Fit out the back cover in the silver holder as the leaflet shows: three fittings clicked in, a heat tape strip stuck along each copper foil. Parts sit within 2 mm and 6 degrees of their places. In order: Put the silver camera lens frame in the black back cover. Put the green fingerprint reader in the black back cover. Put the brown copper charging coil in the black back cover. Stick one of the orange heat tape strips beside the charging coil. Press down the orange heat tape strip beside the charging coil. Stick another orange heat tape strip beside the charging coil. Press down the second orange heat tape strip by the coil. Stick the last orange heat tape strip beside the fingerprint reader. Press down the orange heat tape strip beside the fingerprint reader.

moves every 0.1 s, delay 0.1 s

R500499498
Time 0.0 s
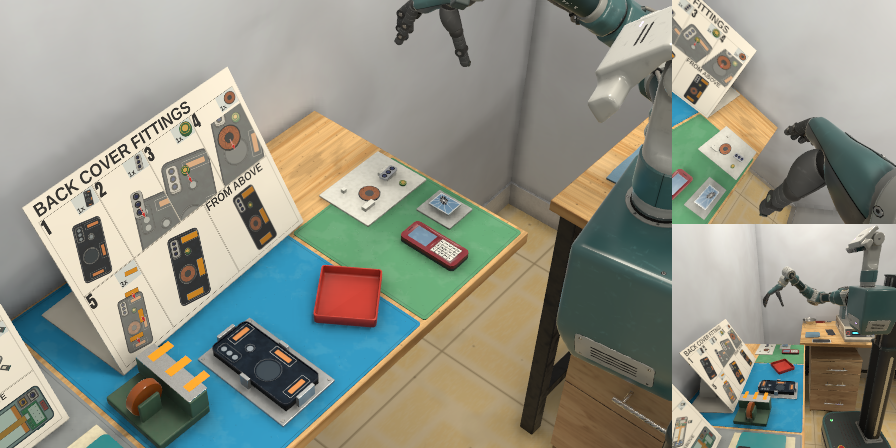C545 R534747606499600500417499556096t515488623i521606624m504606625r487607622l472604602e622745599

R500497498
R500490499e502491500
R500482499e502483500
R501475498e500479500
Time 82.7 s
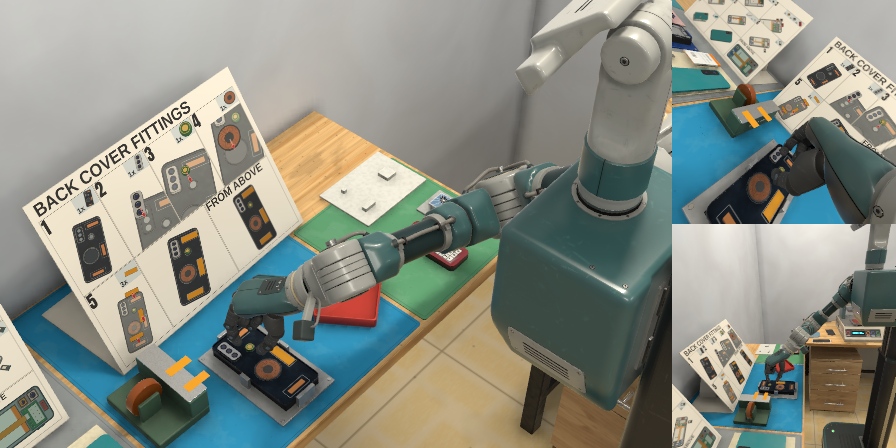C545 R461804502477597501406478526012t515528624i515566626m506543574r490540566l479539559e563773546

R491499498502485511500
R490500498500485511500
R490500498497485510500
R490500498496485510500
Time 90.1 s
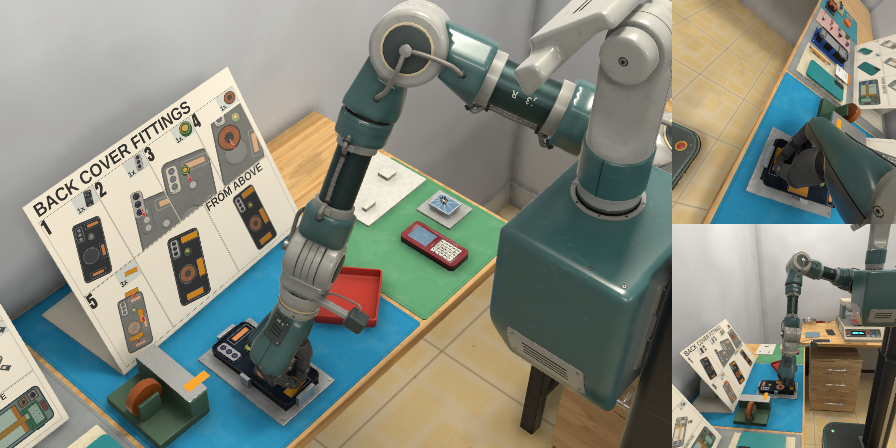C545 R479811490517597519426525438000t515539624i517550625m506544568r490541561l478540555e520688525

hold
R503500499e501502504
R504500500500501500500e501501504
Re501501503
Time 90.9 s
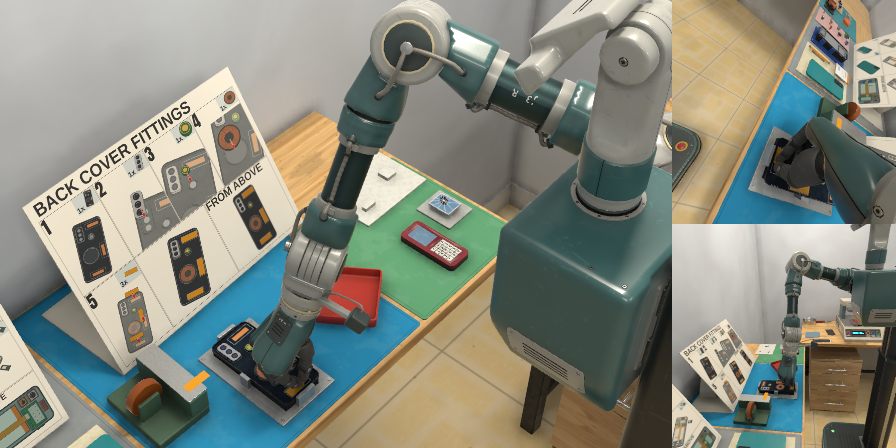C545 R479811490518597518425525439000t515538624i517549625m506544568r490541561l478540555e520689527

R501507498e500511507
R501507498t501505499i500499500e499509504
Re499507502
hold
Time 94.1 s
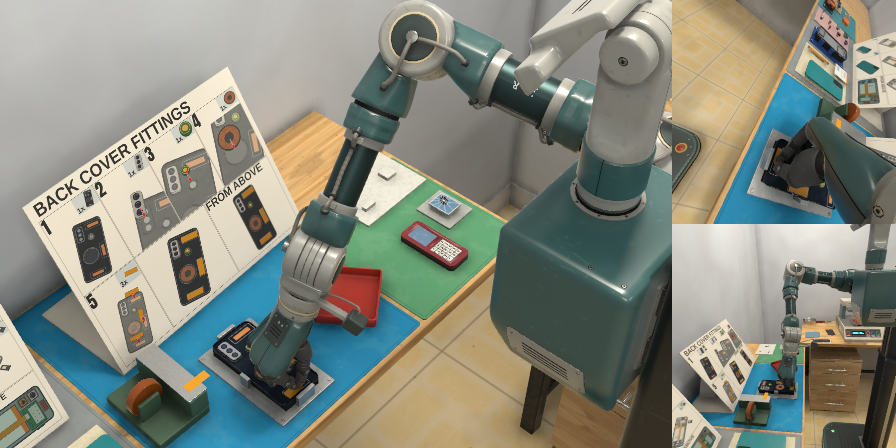C545 R479811490518597518424525440000t515538624i517550625m506544568r490541561l478540555e524697538

R499505497e500513504
R500505498e500509503
hold
hold
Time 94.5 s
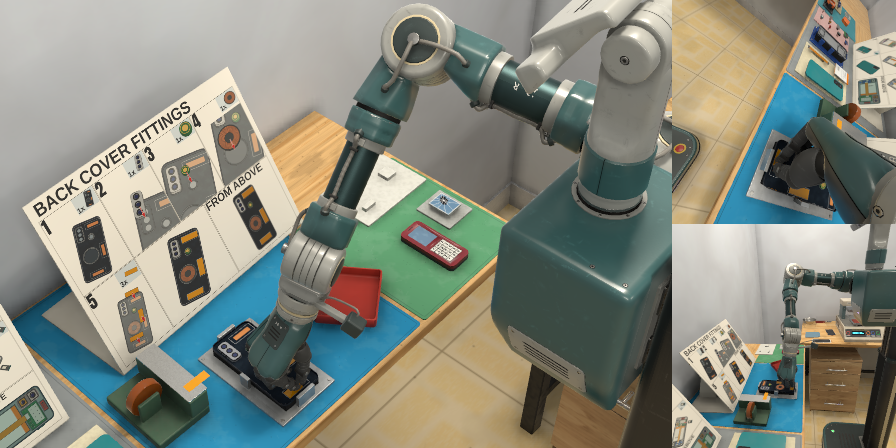C545 R478812489518597518424525440000t515536625i517548624m506544568r490541561l478540555e524701540

hold
hold
Rt501498500i500501500
Rt500495501
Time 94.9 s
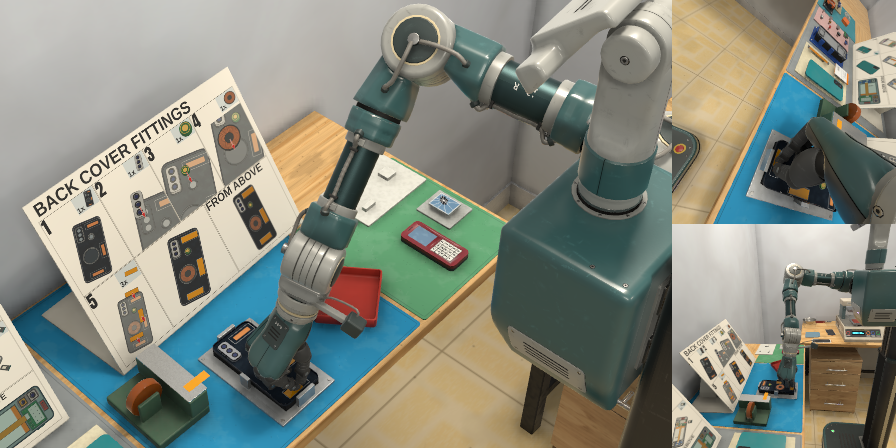C545 R478812489518597518424525440000t515536625i517547624m506544568r490541561l478540555e524701540

Rt500495501
Rt500494501i500501500
Rt500494501i500501501
Rt501494501
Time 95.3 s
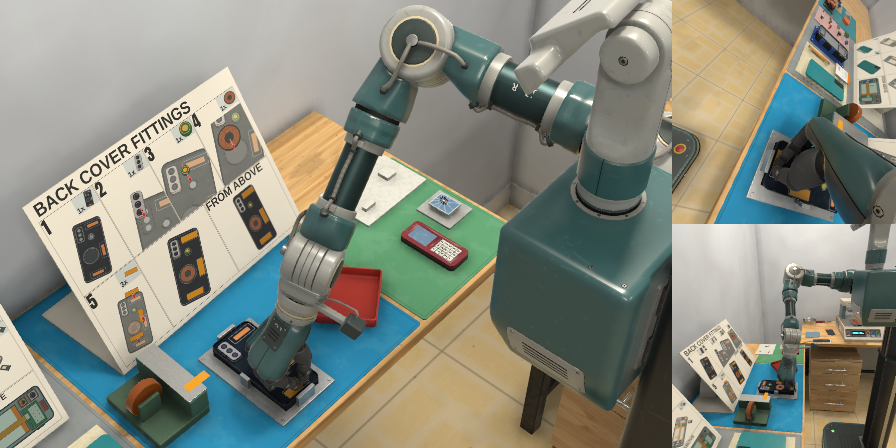C545 R478812489518597518424525440000t514529626i518544623m506544568r490541561l478540555e524701540

Rt501494501i500501501
Rt500494501
Rt500494500
Rt500495500
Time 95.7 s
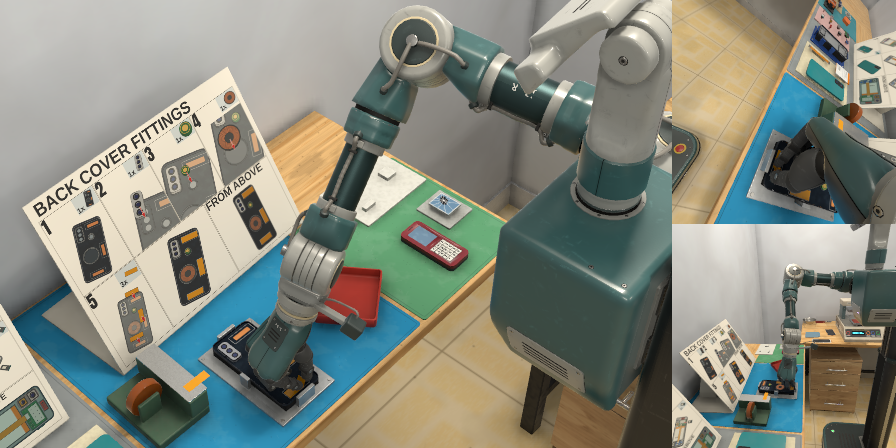C545 R478812489518597518424525440005t514524627i518543623m506544568r490541561l478540555e524701540

Rt500495500i500501500
Rt499495500
Rt498495500
Rt498495500i500501501
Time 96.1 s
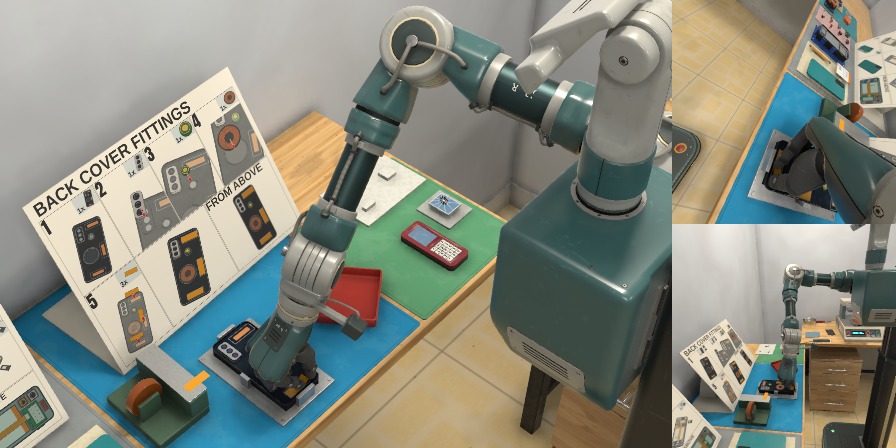C545 R478813489518597518424526440009t513518626i519540621m506544568r490541561l478540555e524701540

Rt499495500i500501501
Rt499495500
Rt499495500i500501501
R500499499t502514500i499509503m500500506r500499505l501499504
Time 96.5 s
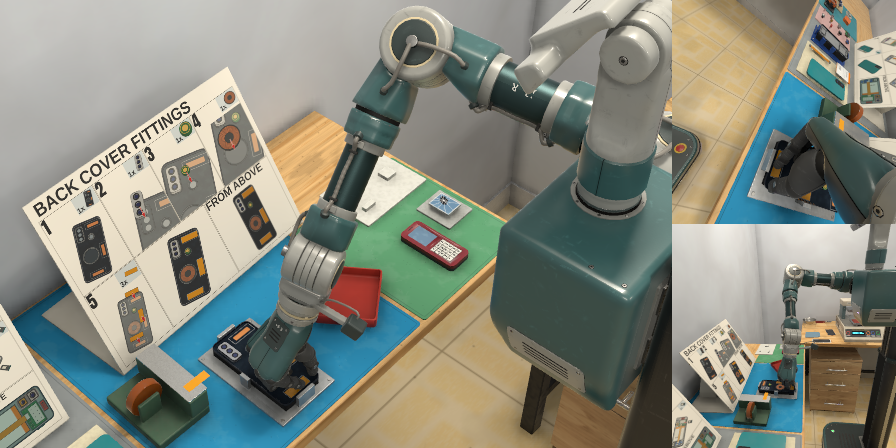C545 R478813489518597518424525440015t512511627i519540622m506544568r490541561l478540555e524701540

R501495499t503521498i496522504e502500503
R502490500t503515497i497525503e505498507
R505490503500499501500t502506498i497523501l500500501e509499513
R509494506499499502500i498510500e512503518
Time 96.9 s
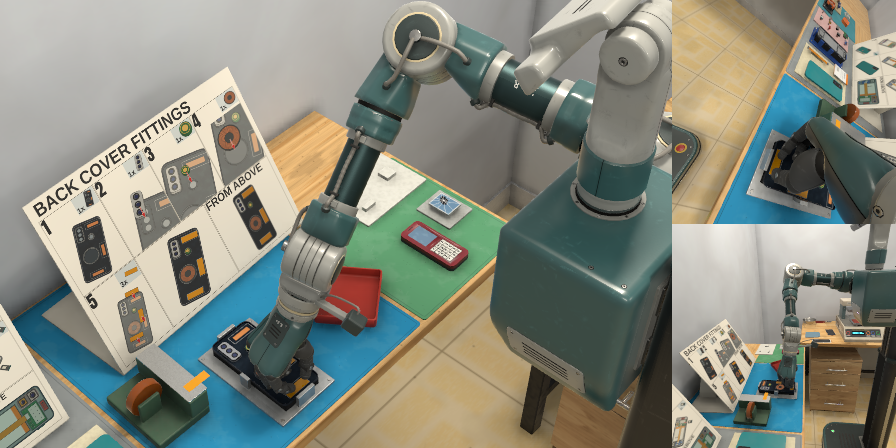C545 R479809490517597518425525439010t515529624i516564625m506544574r490540566l479539559e526700543

R511497508498499502500i499502500e515508522
R512498509498499502500i500498500e518513525
R512498509498499502500i500498500e519514524
R511499509498499502500i500498500e519515522
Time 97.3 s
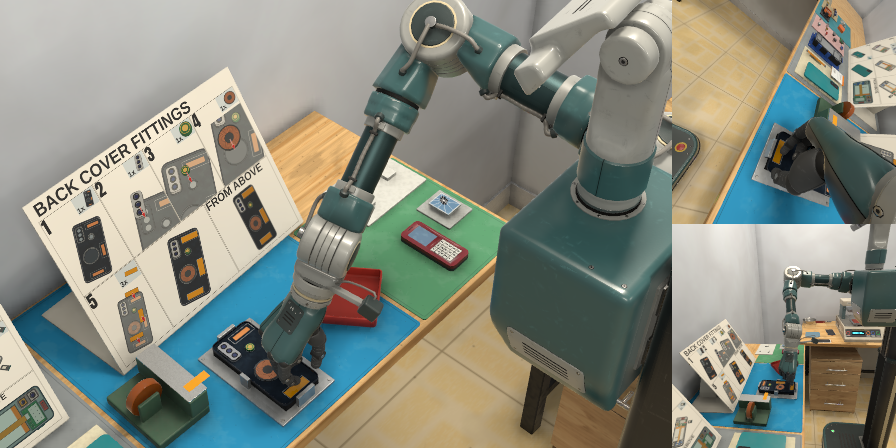C545 R483808494514598516425521438012t515529625i515567625m506544574r490540566l479539559e534705553

R508501506498499501500e516514518
R506504503e510513510
Re504508504
hold
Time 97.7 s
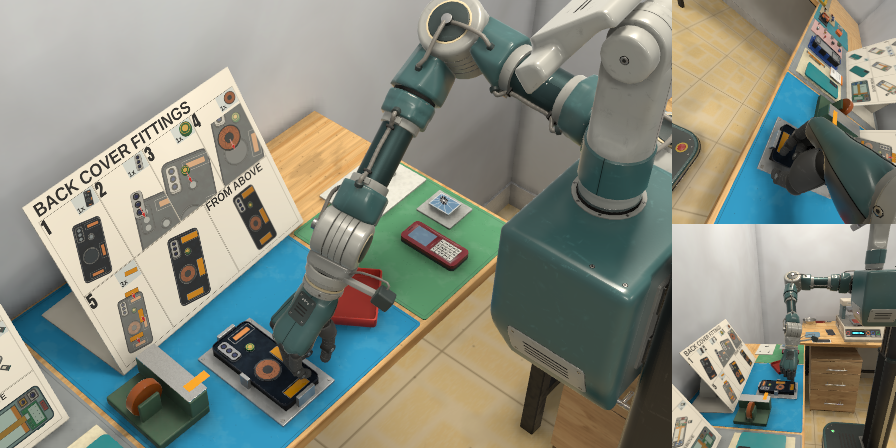C545 R486810496513598514425519436011t515529625i515565625m506544574r490540566l479539559e539710558

hold
hold
hold
R500504499
R499507499e502512503
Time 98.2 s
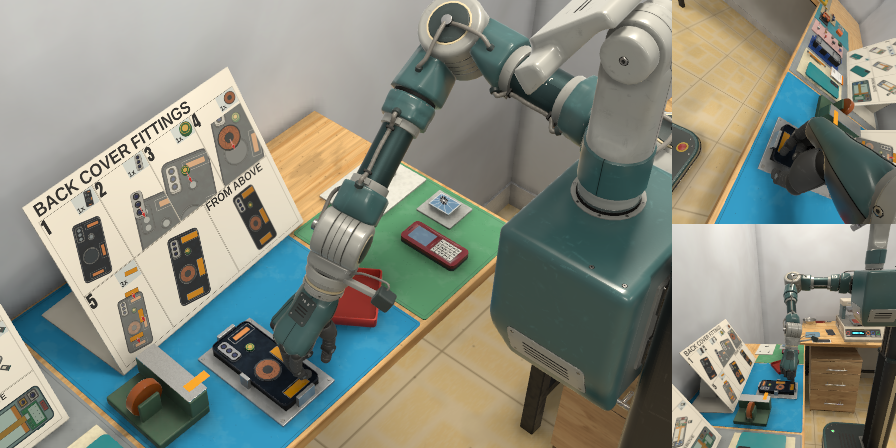C545 R486809496513598514425519437011t515529625i515565625m506544574r490540566l479539559e538710558

R498506497
R496504496e501513501
R494504493e500515499
R493502492i499505502e498514497
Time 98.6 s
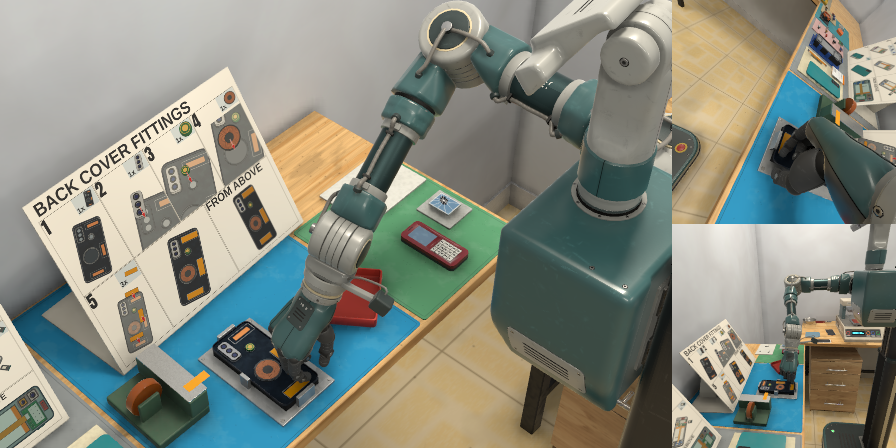C545 R484811495513598514425519437008t515529625i516559624m506544574r490540566l479539559e539716559

R493502490i499508502e497512496
R493502490i499508502e497513496
R493502491i499510503e497512496
R493500490500499501500i498512503e497511496
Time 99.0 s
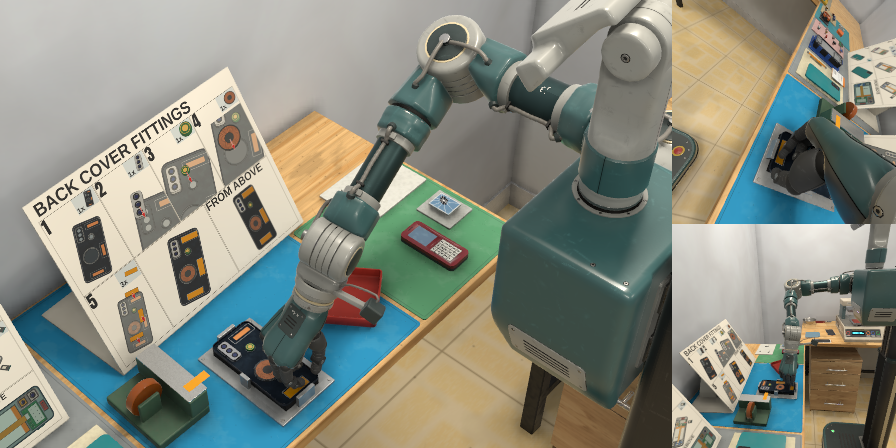C545 R481811492513598514425519437008t515529625i516560624m506544574r490540566l479539559e538721557

R495495493i498512503e500508499
R497488495i498513502e501501501
R500483497i499506500
R501482498i500497499
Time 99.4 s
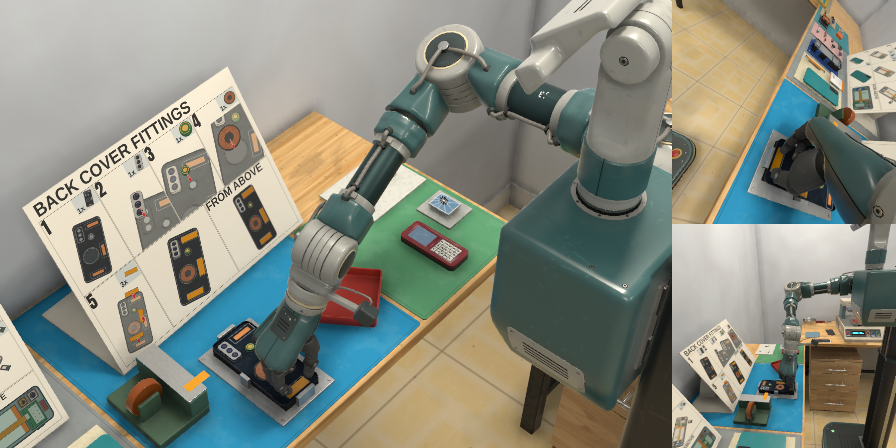C545 R479808490513598514425519436014t515529625i514572627m506544574r490540566l479539559e538721558

R501489498i501494499
Ri501494499
R500500499
hold
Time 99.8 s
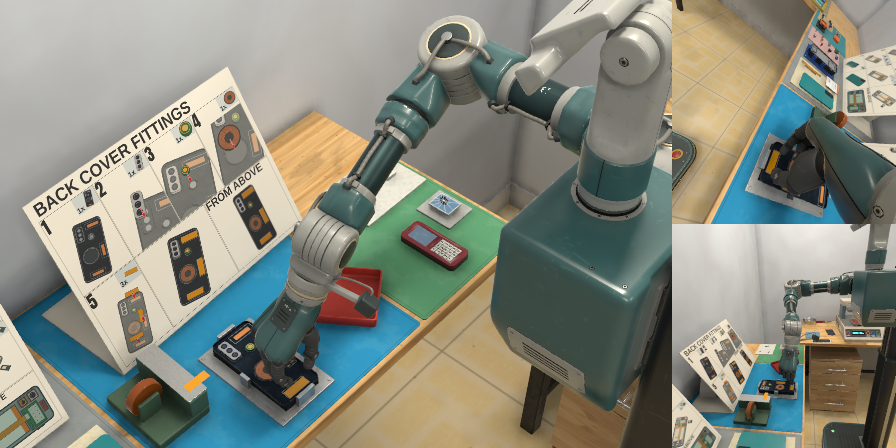C545 R480804490513598514425519436011t515529625i515566625m506544574r490540566l479539559e538719558

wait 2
R497499499498500502500
R494499500495501505500
R490499501492501508500
R487499501489500510500
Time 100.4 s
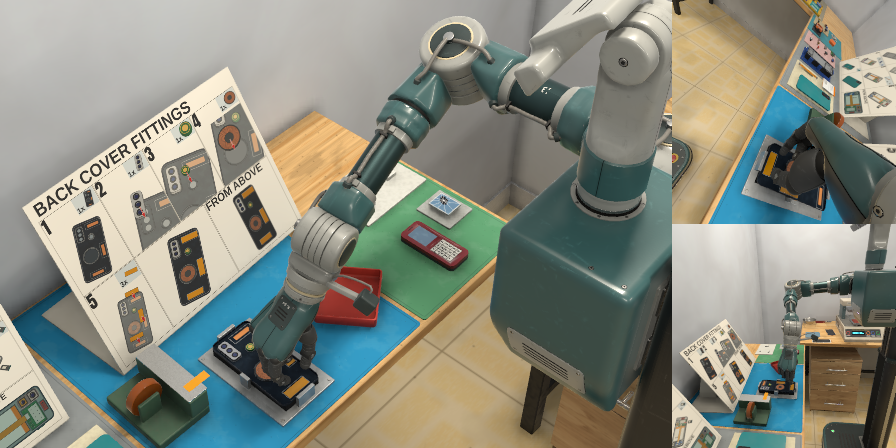C545 R478804490508599509424512436011t515529625i515565625m506544574r490540566l479539559e541722560

R484499503487500512500
R483499503486501513500
R483500502486501513500
R483500501487500513500e508510503
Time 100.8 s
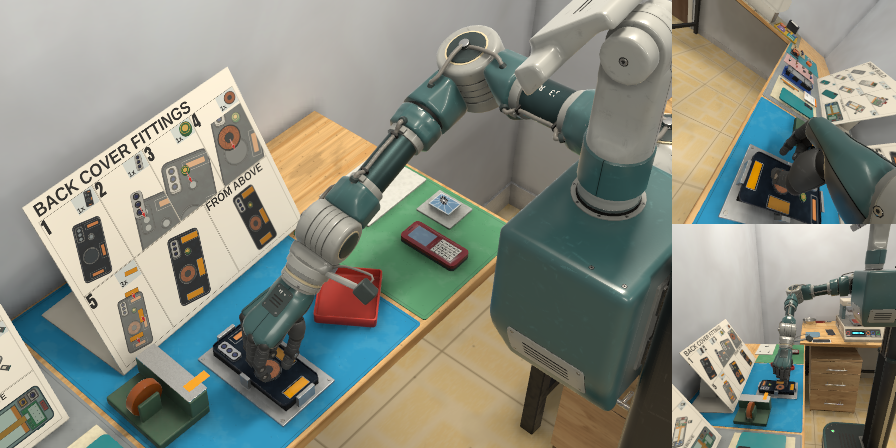C545 R471804491493599492424489436011t515529625i515565625m506544574r490540566l479539559e547728564

R485500501487500512500e500499500
R484500502488501511500e488480494
R484500503488502512500e479476490
R485499501487500512500e488495492
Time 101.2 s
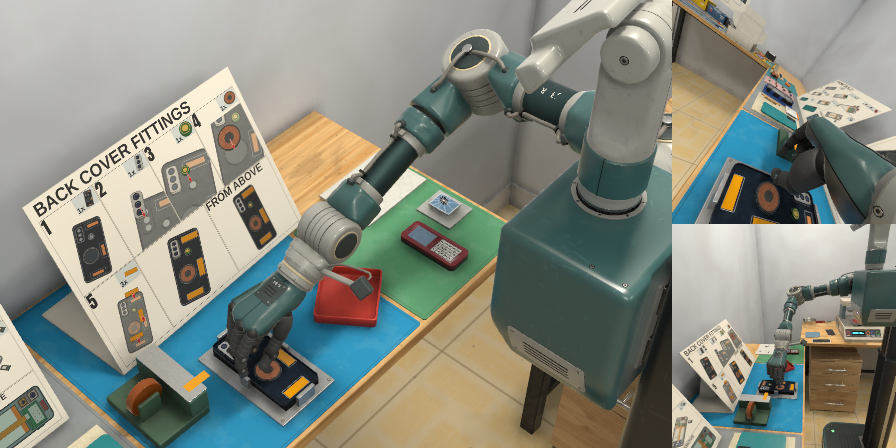C545 R462804492473592472429461442011t515529625i515565625m506544574r490540566l479539559e545725563

R483500502487501513500e497517494
R485501501486500513500e501528494
R484500501487500513500e503533493
R484501501488500512500e502532490
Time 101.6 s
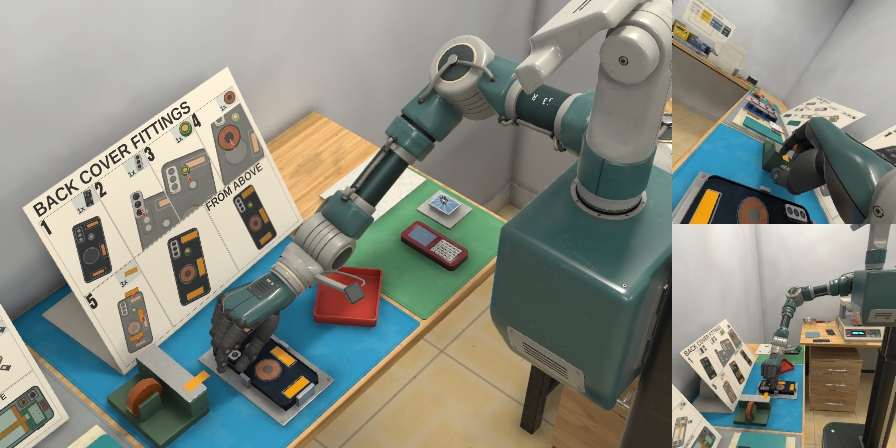C545 R454803492456578455438438452011t515529625i515565625m506544574r490540566l479539559e545735560

R486501500490501509500
R490500500492501507500
R495500499
R499500499499500502500
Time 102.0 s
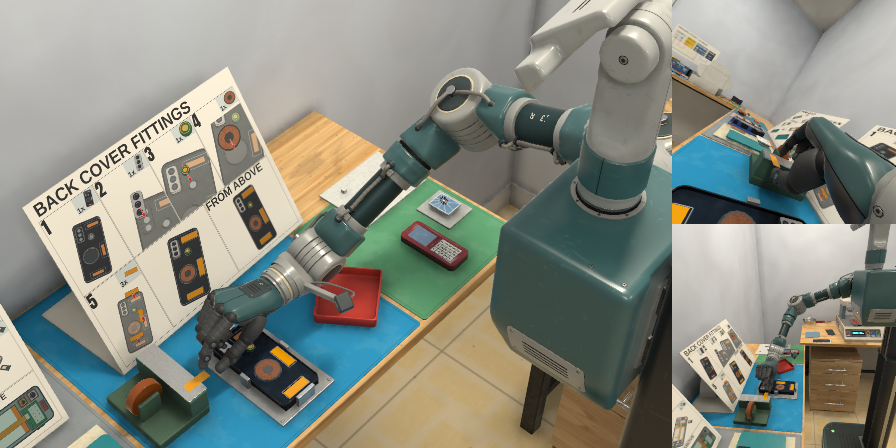C545 R449803492447565445447424462011t515529625i515565625m506544574r490540566l479539559e544743556

hold
R500500499
hold
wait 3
R499502497
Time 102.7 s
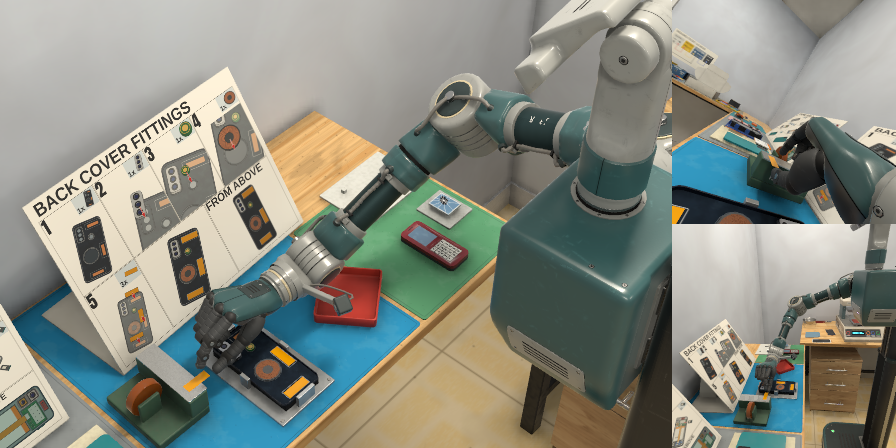C545 R449803492447564445447424462011t515529625i515565625m506544574r490540566l479539559e544743556

R497505495
R496506494
R496505494
hold
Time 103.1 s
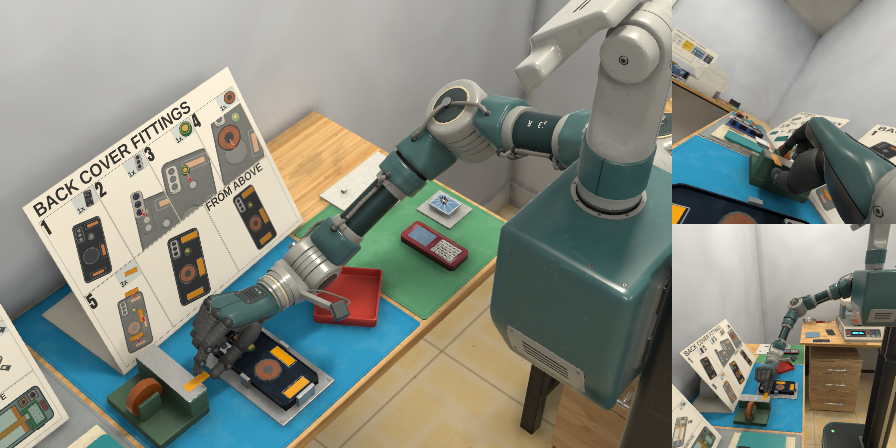C545 R447805491447564445447424462011t515529625i515565625m506544574r490540566l479539559e543745554

hold
hold
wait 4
Rt500505500i500495500
hold
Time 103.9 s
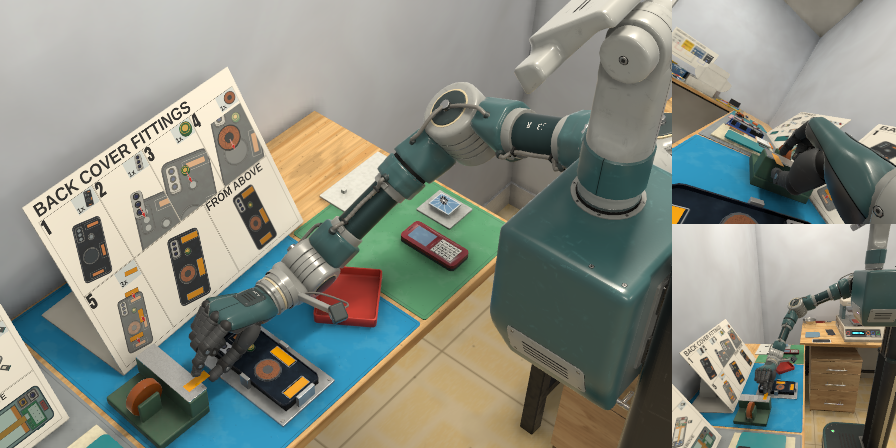C545 R447805491447564445447424462011t515529625i515565625m506544574r490540566l479539559e543745554

Rt500505500i500495500
Rt500505500i501495500
Rt500505500i501495500
Rt500505500i501495500
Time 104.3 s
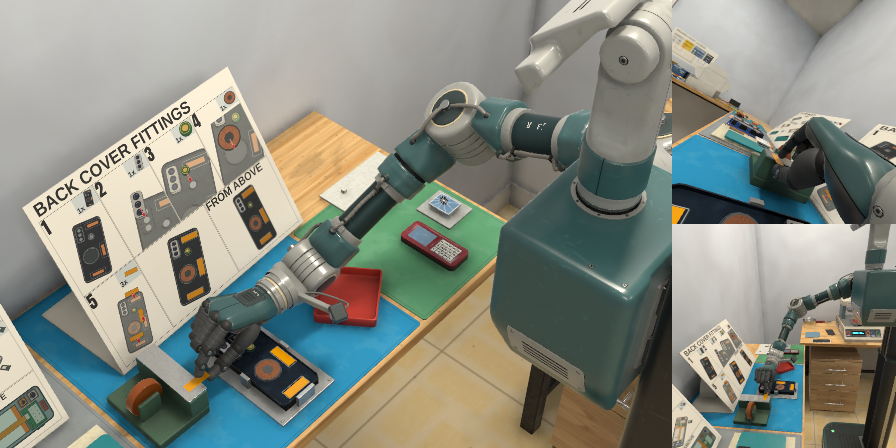C545 R447805491447564445447424462000t515536625i516558626m506544574r490540566l479539559e543745554

Rt500505500i500495500
Rt499505500i500495500
Rt500502499
Rt500505498i501495498m500500498r500501499l500500499
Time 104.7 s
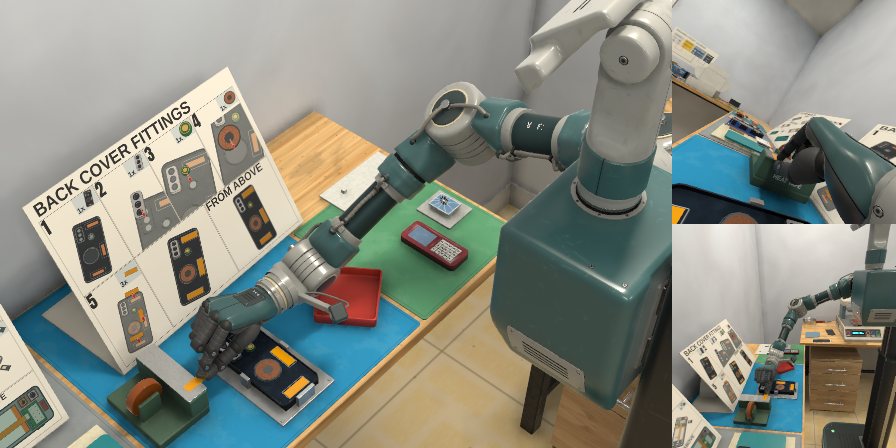C545 R447805491447564445447424462000t515540625i516554626m506544574r490540566l479539559e543745554

R499500499m500500497r500500498l500500498
Rt500507498i501494498m500500497r500500497l500500497
R500500499m500500497r500500497
R500497499t500505499m500500497l501501498
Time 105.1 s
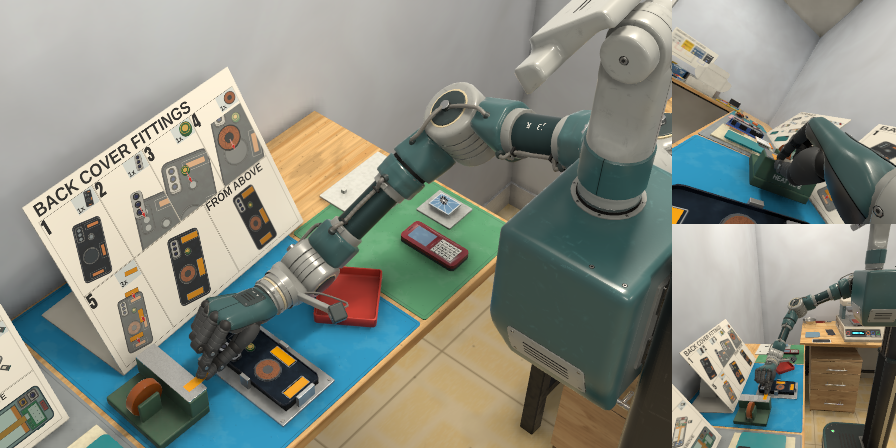C545 R447805491447564445447424462000t515542624i516554626m506544571r490540563l479539557e543745554

R500492499r500501498
R501487499l500501499
R501485499m500500499
R501482500500500499500
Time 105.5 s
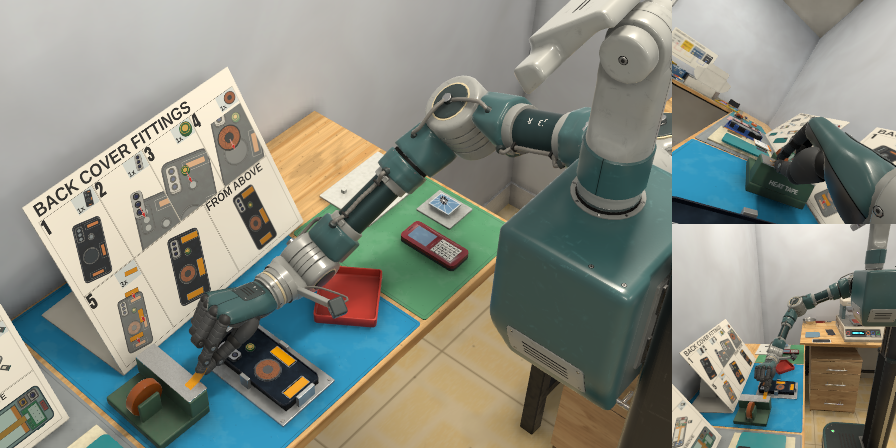C545 R447801491447564445447424462000t515542624i516553626m506544569r490541561l479540555e544742556

R502480503502500497500
R504482510505500495500
R506489518509500492500
R508495524512499489500
